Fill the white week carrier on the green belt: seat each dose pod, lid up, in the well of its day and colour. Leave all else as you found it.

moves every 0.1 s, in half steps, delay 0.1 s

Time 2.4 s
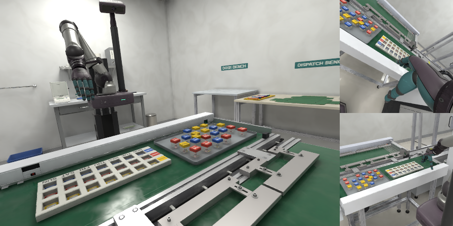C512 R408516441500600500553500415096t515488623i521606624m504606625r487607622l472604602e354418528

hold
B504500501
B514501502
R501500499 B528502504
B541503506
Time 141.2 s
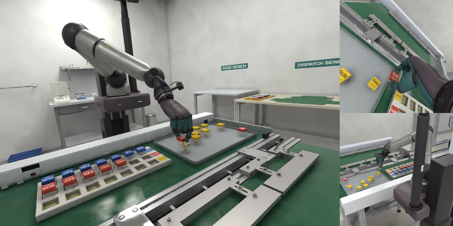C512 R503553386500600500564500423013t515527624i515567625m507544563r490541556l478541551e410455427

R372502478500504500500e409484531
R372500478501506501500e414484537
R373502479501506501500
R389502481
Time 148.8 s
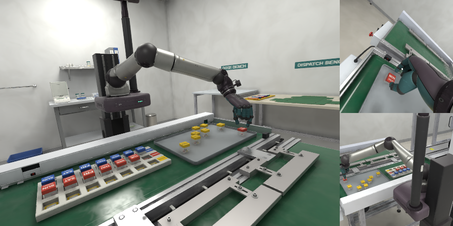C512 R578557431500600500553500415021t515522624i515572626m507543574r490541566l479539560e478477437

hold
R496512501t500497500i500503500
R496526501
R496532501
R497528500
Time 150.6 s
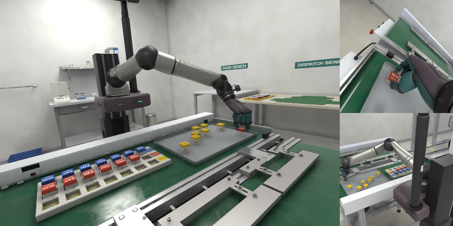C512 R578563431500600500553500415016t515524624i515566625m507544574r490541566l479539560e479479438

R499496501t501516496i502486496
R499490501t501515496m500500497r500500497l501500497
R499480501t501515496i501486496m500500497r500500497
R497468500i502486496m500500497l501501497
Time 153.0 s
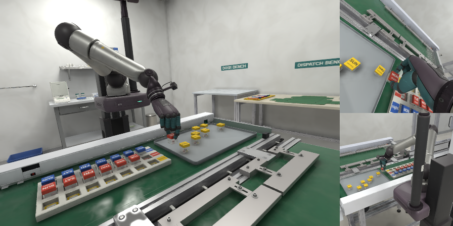C512 R493553394500600500557500418014t515526624i515565625m507545563r490543555l478542550e399454430

R401500459
R430500473
R454500480500498500500
R475500491t502514496
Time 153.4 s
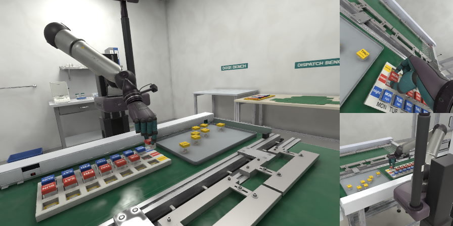C512 R477553387500600500558500418014t515526624i515565625m507545563r490543555l478542550e390451435

hold
hold
hold
hold
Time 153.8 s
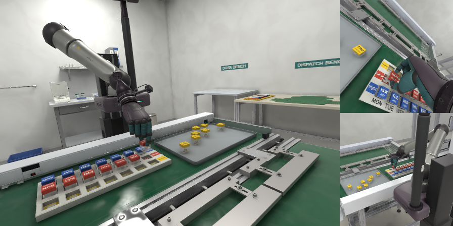C512 R475553386500600500558500419014t516526624i515565625m507545563r490543555l478542550e389451435

hold
hold
R503498503
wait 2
R500500503
hold
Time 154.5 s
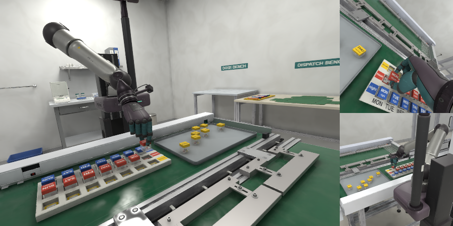C512 R475553386500600500558500419014t516526624i515565625m507545563r490543555l478542550e390451435

hold
R499512501
R500526500500498500500e495528486
R499536499
R499536499
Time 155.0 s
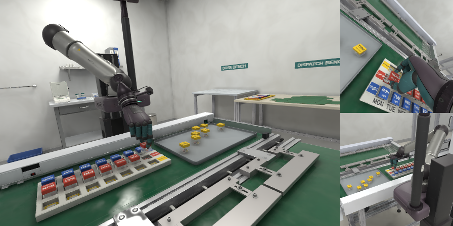C512 R475557386500600501559500419014t516526624i515565625m507545563r490543555l478542550e389455433

R499530501
R500526503
R500520503
R500516503
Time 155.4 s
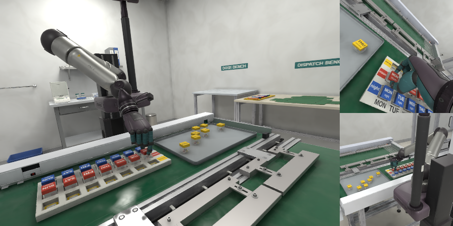C512 R475562385500600501559500419014t516526624i515565625m507545563r490543555l478542550e389459431

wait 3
Rt501511498i501489498
Rt500504499i500496499
Rt500499500i500501500
Rt500497500i500503500
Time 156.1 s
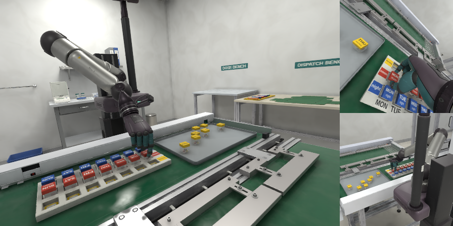C512 R475563385500600500559500419015t516525624i515566626m507545563r490543555l478542550e389460431

Rt500497500i500503500
hold
Rt500497500
hold
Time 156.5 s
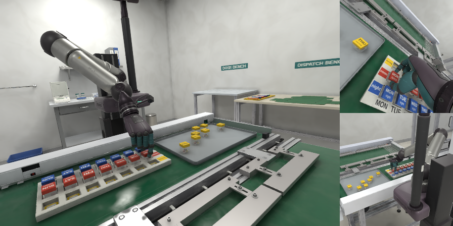C512 R475563385500600500559500419018t516524624i515569625m507545563r490543555l478542550e389460431

R499498501t500496500
R499490501
R501478501t500496501
R508466509t500496501
